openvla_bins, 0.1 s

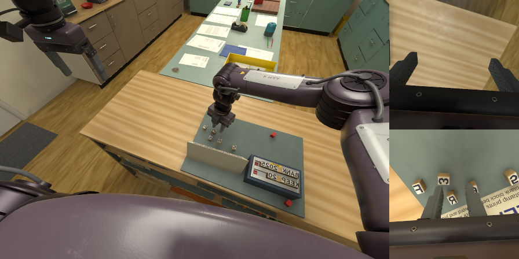R 112 -9 698, 1 56 83, 74 56 -38, 33. L -320 -164 426, 0 56 83, -98 -16 11, 110. Base. Camera 659, 0 -55 -83

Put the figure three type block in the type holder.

126 127 133 128 132 133 76 128 128 128 128 128 128 255 128 128 128
